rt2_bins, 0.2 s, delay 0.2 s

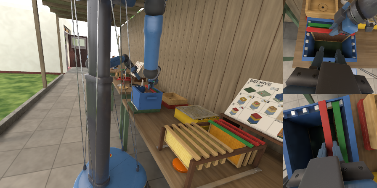R 496 45 908, 22 37 -90, 86 -51 -1, 19. L 399 126 1009, 51 -39 -77, -61 -79 0, 36. Base. Camera -564 -690 1227, 75 59 -29, 64 -76 9

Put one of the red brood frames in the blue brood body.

0 128 128 124 128 130 128 255 128 128 128 128 128 128 158 128 128 128
